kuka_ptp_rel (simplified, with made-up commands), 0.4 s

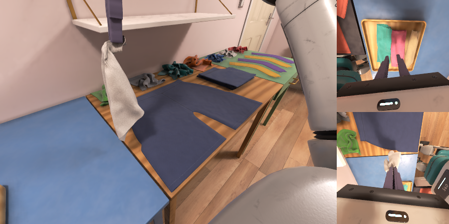R joints 135 21 -102 54 130 -112 -45, 484 -150 348, 1 16 -99, -100 8 1, 3. L joints 124 82 -93 103 112 -110 -45, 364 406 171, 5 -20 -98, 96 29 0, 28. Torso joints 202. Base. Head -35 38. Camera 141 -50 404, 65 -45 -62, -57 -82 0

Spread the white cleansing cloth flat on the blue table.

R: PTP_REL {A1 -2.84, A2 -11.51, A3 4.14, A4 -9.75, A5 0.76, A6 0.14, A7 -4.21}
R: GRIP(3.5)
L: PTP_REL {A1 0.07, A2 -0.08, A3 0.05, A4 -0.07, A5 0.05, A6 -0.10, A7 0.05}
